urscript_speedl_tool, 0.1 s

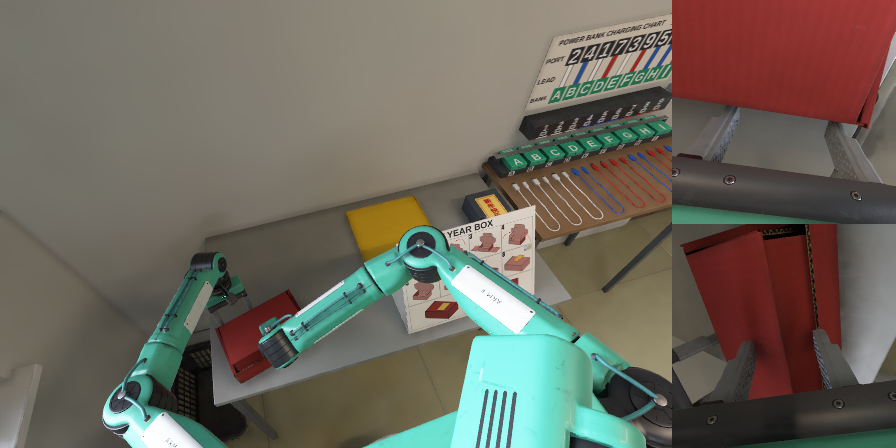R -217 962 380, -25 87 43, 45 50 -74, 53. L -353 1007 471, 13 96 -24, -86 -1 -51, 80. Base. Camera 1872, -4 78 62, 100 5 0

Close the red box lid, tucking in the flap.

speedl(in_tool([0.022, -0.004, -0.097, 0.02, -0.06, 0.03]), a=5) # right
rq_move(131) # right
speedl(in_tool([0.001, 0.000, -0.043, 0.00, 0.00, 0.00]), a=5) # left
rq_move(70) # left
set_base([0.000, 0.000, 0.00])
